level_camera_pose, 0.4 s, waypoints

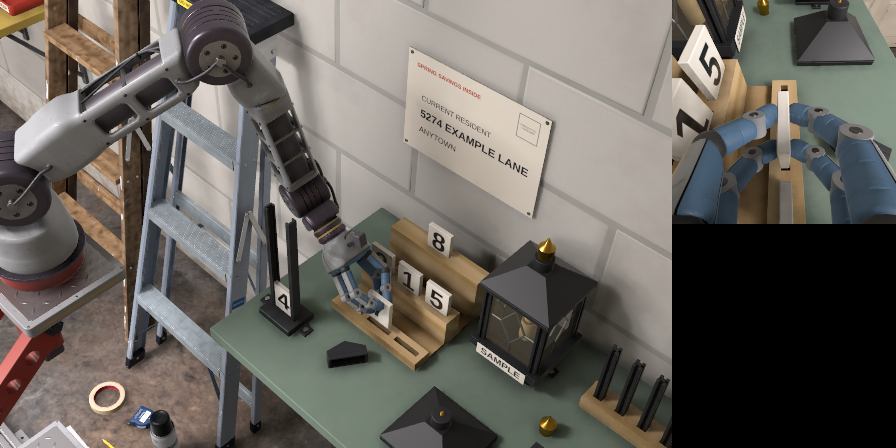R 76 1287 1108, 55 62 -56, -71 -1 -71, 4, tips 19 -10 146, 18 10 146, -18 10 146, -18 -10 146. Camera 1373, 0 70 72, 100 0 0
R519822527555562444429499429004t500500500i500500500m500500500r500500500

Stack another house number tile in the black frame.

R516799529554562443429499430000t500517492i500476487m500475487r500523488
